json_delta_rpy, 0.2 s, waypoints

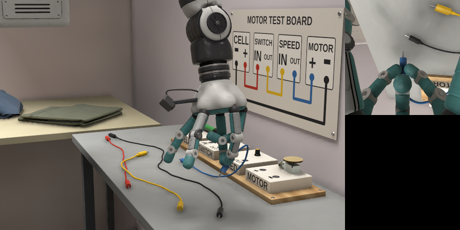R 387 -426 112, 2 -26 -96, 89 45 -10, 77, tips 0 -107 138, 111 -36 129, 8 6 143, 13 -17 93, -7 -5 143. Base. Camera -40 -1259 383, 35 91 -20, 93 -36 -1

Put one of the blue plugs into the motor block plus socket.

{"arm": {"position": {"x": 64.4, "y": 46.5, "z": -5.8}, "rotation": {"roll": 4.7, "pitch": -23.3, "yaw": 2.8}, "grip": 0.46, "thumb": {"thumb_x": 0.0, "thumb_y": 0.1, "thumb_z": 0.1}, "index": {"index_x": 0.2, "index_y": -0.1, "index_z": -0.2}, "middle": {"middle_x": -11.4, "middle_y": -9.3, "middle_z": -9.5}, "ring": {"ring_x": 0.0, "ring_y": 1.0, "ring_z": 0.8}, "little": {"little_x": 12.7, "little_y": 7.2, "little_z": -9.8}}, "base": {"forward": -0.1, "left": -0.5, "turn_left": 0.0}}
